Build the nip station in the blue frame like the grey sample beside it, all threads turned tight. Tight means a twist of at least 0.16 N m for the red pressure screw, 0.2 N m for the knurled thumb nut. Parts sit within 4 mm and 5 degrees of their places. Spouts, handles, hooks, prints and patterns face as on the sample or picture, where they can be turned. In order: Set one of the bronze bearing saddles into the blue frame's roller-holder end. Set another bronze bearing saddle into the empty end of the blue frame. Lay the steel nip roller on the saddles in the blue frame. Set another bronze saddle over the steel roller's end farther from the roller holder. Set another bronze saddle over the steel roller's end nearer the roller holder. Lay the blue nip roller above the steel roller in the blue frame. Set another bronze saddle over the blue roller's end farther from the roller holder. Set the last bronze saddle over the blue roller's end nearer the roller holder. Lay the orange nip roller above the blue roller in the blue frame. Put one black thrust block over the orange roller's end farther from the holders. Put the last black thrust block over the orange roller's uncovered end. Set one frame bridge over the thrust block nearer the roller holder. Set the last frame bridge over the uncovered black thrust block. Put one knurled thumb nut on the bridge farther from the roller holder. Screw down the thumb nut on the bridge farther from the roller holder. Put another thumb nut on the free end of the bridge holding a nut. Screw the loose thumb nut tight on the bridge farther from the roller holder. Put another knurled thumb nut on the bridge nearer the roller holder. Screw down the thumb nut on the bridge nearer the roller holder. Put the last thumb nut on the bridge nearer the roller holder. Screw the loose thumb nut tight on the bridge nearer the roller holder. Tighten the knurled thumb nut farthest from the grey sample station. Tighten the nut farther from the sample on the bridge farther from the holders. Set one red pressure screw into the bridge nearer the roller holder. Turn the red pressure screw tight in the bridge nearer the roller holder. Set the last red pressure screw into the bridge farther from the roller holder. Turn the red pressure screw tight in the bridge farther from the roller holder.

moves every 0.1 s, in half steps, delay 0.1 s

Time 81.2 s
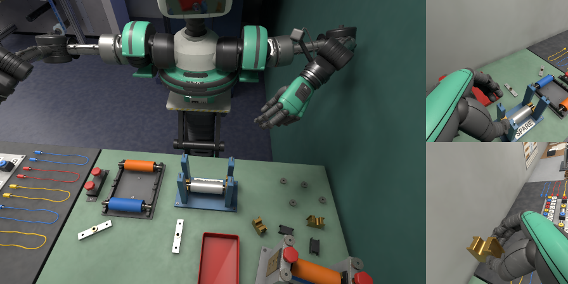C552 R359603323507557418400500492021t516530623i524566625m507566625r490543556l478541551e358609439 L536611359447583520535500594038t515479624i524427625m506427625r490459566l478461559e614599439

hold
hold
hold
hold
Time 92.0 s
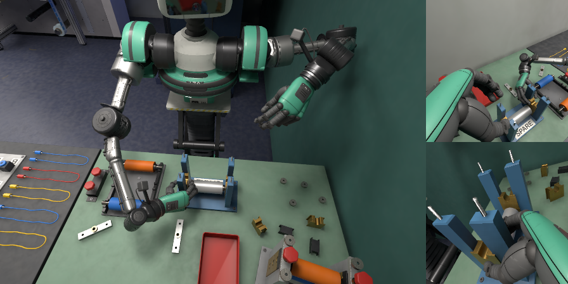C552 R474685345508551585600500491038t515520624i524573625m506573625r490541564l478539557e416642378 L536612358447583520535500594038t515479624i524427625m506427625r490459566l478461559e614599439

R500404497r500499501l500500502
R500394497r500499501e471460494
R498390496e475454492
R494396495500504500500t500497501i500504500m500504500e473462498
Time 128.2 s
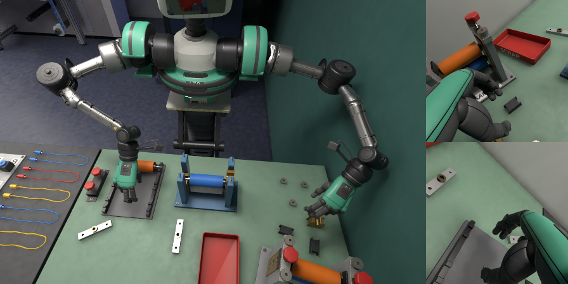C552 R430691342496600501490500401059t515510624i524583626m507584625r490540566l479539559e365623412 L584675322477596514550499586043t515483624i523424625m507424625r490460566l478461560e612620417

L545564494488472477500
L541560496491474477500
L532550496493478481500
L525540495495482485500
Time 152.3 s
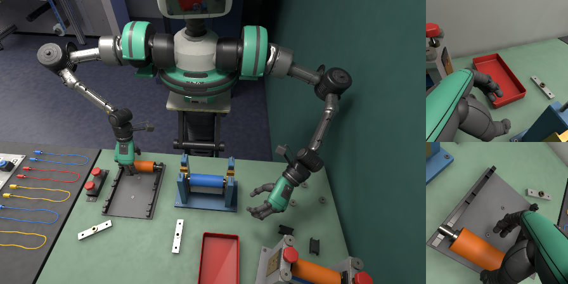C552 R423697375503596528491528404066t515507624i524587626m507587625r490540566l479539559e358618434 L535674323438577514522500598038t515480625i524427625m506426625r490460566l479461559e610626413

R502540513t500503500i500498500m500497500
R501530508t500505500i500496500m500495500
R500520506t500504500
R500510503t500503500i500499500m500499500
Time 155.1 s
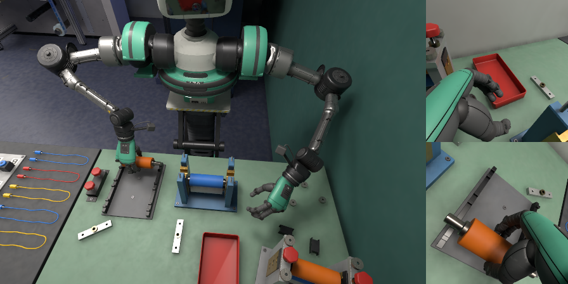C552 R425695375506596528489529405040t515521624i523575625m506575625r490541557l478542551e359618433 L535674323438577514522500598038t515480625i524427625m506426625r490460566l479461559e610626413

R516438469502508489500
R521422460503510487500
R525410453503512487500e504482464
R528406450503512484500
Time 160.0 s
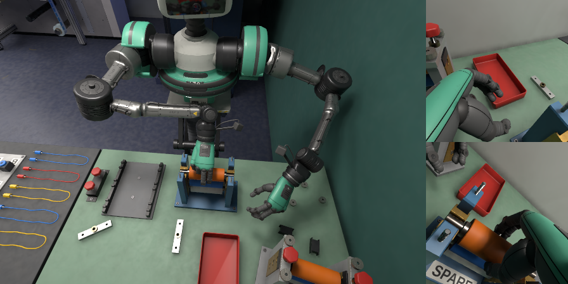C552 R496675349497600501491500400039t515521624i523575625m505575625r490543556l478542551e417609371 L535674322438577514522500598038t515480625i524427625m506426625r490460566l479461559e610626413

hold
hold
R500502500t501519496i499491499m500490497 L506502500500494500500t500501500i500499500
R500500500t500502500i500499500m500499500 L514506496498490499500
R500488503t500499500i500501500m500501500 L526512494498482496500
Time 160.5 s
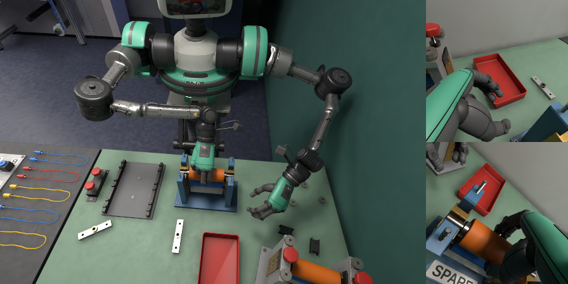C552 R496676349497600501491500400040t514520624i523575625m505575625r490543556l478542551e417610371 L535674322438577513520500598038t515480625i524427625m506426625r490460566l479461559e610626413

R500474503t500499500i500502500m500501500 L539516489500474494500
R500444500t500499500i500501500m500501500e500468503 L546518487500468494500
R497420500t500498500i500502500m500502500e488456505 L551520486501464493500
R480414499t500492500i500507500m500507500r500499502l500499501e475458510 L553522485499462492500
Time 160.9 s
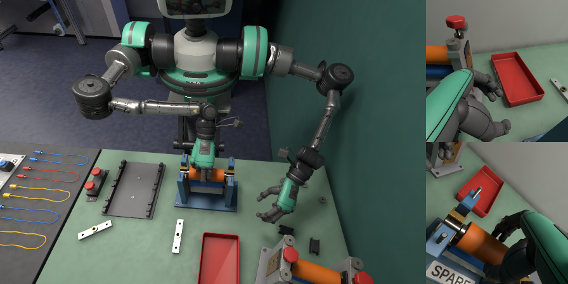C552 R496670349497600501491500400044t514518625i523577626m506577625r490543556l478542551e417606371 L543678319439579501502500600039t515480625i524426625m506426625r490460566l479461559e611623416

R457422495t500491500m500508500r500498506l501498505 L551524483499462492500
R424448490t500494500i500504500m501504500r500499504l501499504 L551524483501462493500
R398476486r500498504l500500504 L551526483504462493500
R388488485r500499505l500499504 L550522482504462493500
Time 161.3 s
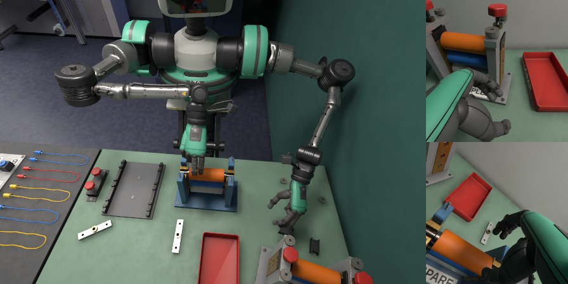C552 R487654348497600500491500400059t514510625i523584626m506584626r490541560l478540554e406599375 L555683316446583485475500597039t515480625i524426625m506426625r490460566l479461559e612621419

R387494487l501499504e395502563 L550522482502462491500
R387500487t501500500r500501503e403502572 L553522482502462491500
R390508487r500500502l501500502 L553524482502462494500
R393520487r500500501l500500501 L553522482504462495500
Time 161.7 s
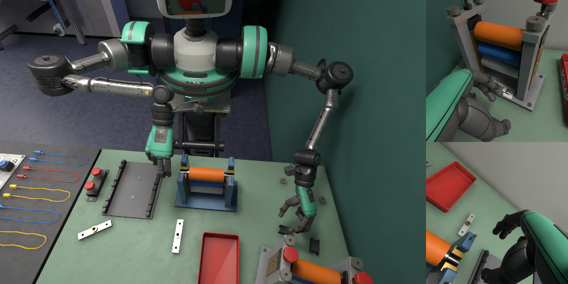C552 R463653345497600500491500400059t515509625i523584626m507584626r490540565l479539559e383600388 L566689311456586473449500586039t515480625i524426625m506426625r490460566l479461559e611624418

R397538488 L550526482505462494500
R408560490 L550526482505462494500e488520477
R424578493 L550524482505462494500
R443592493 L551522481507462495500
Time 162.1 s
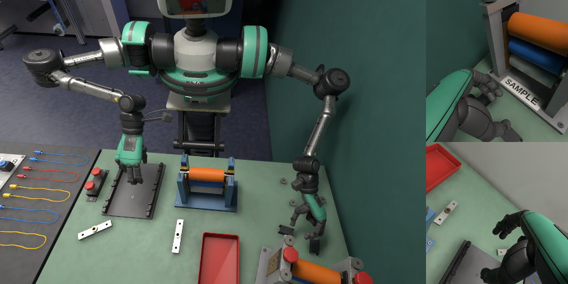C552 R441661343497600500491500400059t515509625i523584626m507584626r490540566l478539560e368607405 L578694307468588465426500568039t515480625i524426625m506426625r490460566l479461559e610628414

R459600496 L551526481507464495500
R476596498e498524506 L547524482507466495500
R487586500 L540518484505470497500
R494562500 L528512489504478498500
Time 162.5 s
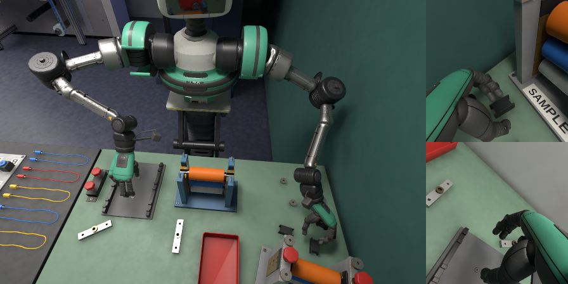C552 R431679342497600500491500400059t515509625i523584626m507584626r490540566l478539560e365614411 L588699303480590463412500548039t515480625i524426625m506426625r490460566l479461559e606634409

R499540502 L517508493503488497500
R500516500 L507504498501494498500
hold
hold
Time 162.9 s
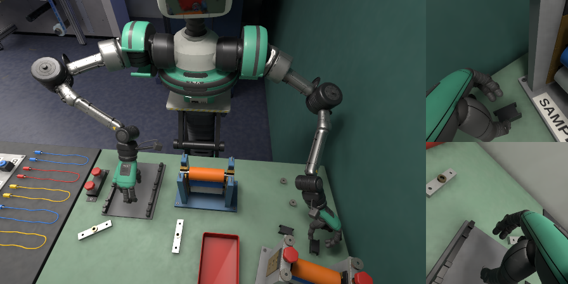C552 R430691342497600500491500400059t515509625i523584626m507584626r490540566l478539560e366617410 L594701301487592463406501535039t515480625i524426625m506426625r490460566l479461559e603636406

L498508496
L497518492
R500500500 L493530486500502500500
L493538483t500498500i500502500m500501501
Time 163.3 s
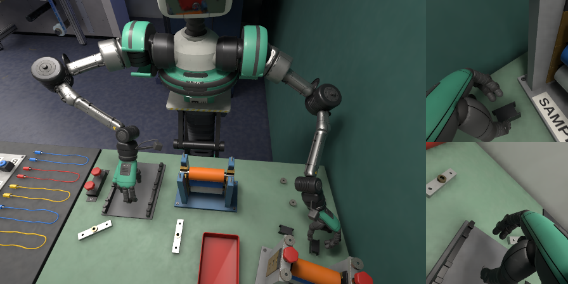C552 R430691342497600500491500400059t515509625i523584626m507584626r490540566l478539560e366617410 L594703300486592463406500535039t515480625i524426625m506426625r490460566l479461559e602638405

L493534486t500494499m500501500
L496524489t500498500m500501500
hold
L498502499
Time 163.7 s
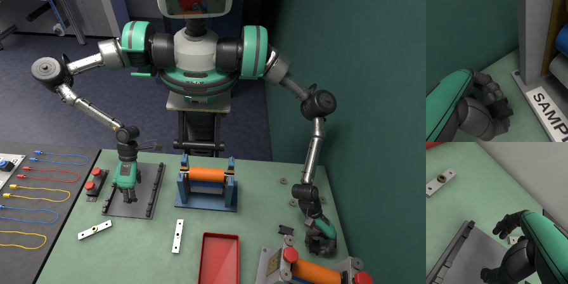C552 R430691342497600500491500400059t515509625i523584626m507584626r490540566l478539560e366617410 L593710297486592463407500536034t515477624i524428625m506427625r490460566l479461559e599642402

hold
Lt500494500i500505500m500505500
Lt500489500i500511500m500511500
Lt500498499i500501500m500501500
Lt500494498i499502499m500501499r500500499l500500499
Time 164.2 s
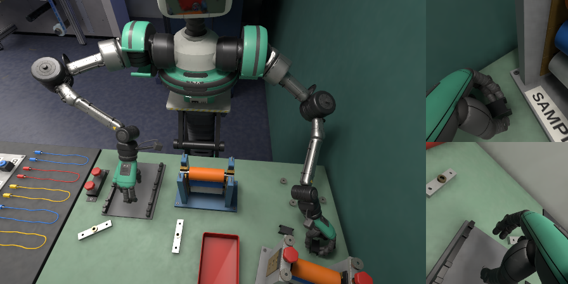C552 R430691342497600500491500400059t515509625i523584626m507584626r490540566l478539560e366617410 L592711296486592463407500536026t515473625i524432626m506432625r490460566l479461559e598642402

Lt501485495i499504498m500504497r500500497l501500497
Lt502480494i499509498m500508497
Lt502483495i499509498r500500497l501499497
Lt502483495i499511497m499510497r500500497l501499497
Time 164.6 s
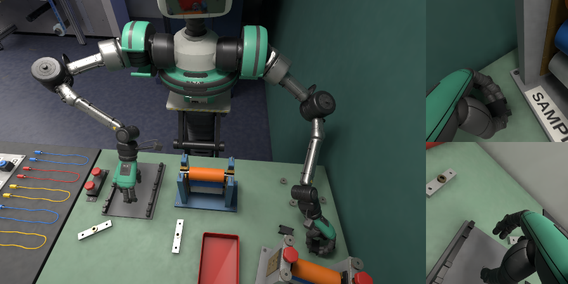C552 R430691342497600500491500400059t515509625i523584626m507584626r490540566l478539560e366617410 L592711296486592463407500536022t515470623i523433625m507432624r490460563l479461557e598642402

Lt502482495
Lt502482494r500500497l500500498
Lt502481494r500500497l500500498
L500492503
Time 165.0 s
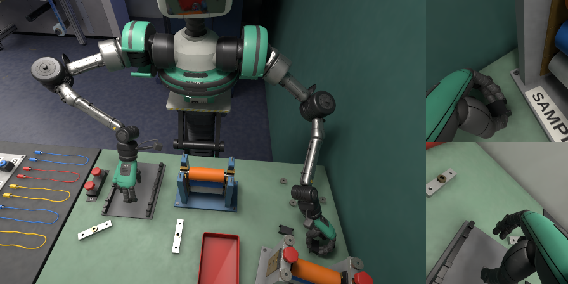C552 R430691342497600500491500400059t515509625i523584626m507584626r490540566l478539560e366617410 L592711296486592463407500536022t515470624i523433625m506433625r491460560l479460554e598642402

L500482503
L494472510r499499498l500499499
L483464523500502500500
L472458539500504500500
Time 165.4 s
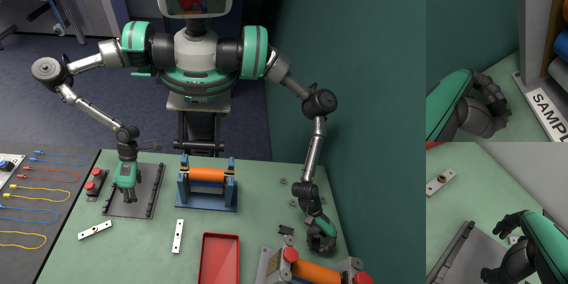C552 R430691342497600500491500400059t515509625i523584626m507584626r490540566l478539560e366617410 L591707298486592463407500536022t515470624i523433625m506433625r490460557l479460552e600641403

L460450553500506500500r500498499l500499499
L450456568500508500500
L442472579500510500500
L438498584500510500500
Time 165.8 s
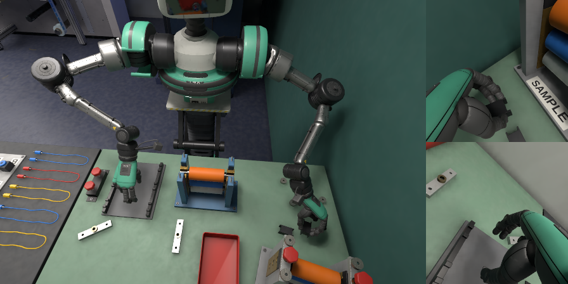C552 R430691342497600500491500400059t515509625i523584626m507584626r490540566l478539560e366617410 L582698311485592463408501540022t515470624i523433625m506433625r490458556l478458551e606634410

L439526582502508501500
L447542571502508501500e505496512
L460548555500506500500
L474542536500504500500
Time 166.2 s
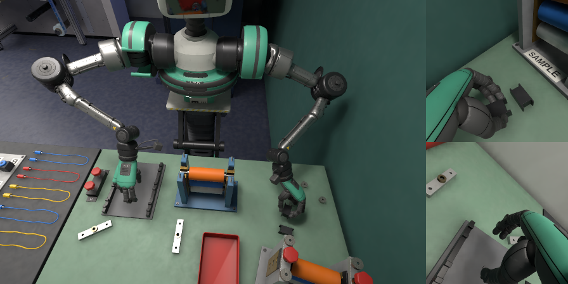C552 R430691342497600500491500400059t515509625i523584626m507584626r490540566l478539560e366617410 L570704327482592464411501546022t515470624i523433625m506433625r490458556l478458551e609631415

L487534518
L497520503
L500512500
L500506500
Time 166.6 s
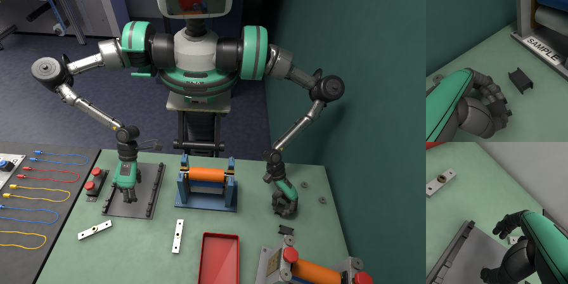C552 R430691342497600500491500400059t515509625i523584626m507584626r490540566l478539560e366617410 L568710330482592464412501547022t515470624i523433625m506433625r490458556l478458551e608634416

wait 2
L500502500t502486496i499508498m500507498
Lt500495499i500503499m500502499
Lt500501500i500499500m500499500
Lt500501500i500499500m500499500
